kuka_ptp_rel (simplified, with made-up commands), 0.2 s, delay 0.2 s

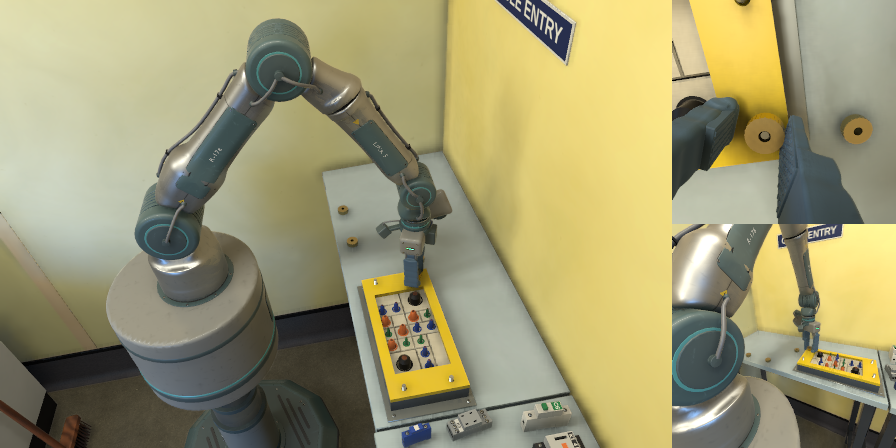R joints 22 37 113 1 30 22, 499 -184 59, 0 1 -100, 69 72 1, 37. Torso joints 234. Base. Camera 40 -889 973, 27 69 -67, 89 -45 -11

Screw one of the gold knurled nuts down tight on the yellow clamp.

PTP_REL {A1 -0.12, A2 -0.81, A3 -0.08, A4 -0.02, A5 0.89, A6 0.14}
